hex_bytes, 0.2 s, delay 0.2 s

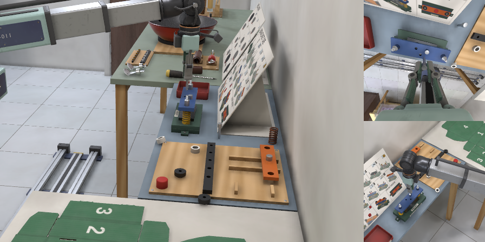R 38 516 1597, 0 100 0, 17 0 -98, 12. Camera 1487, 2 39 92, 100 -4 0

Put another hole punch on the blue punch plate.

8047F282B800800800FEF
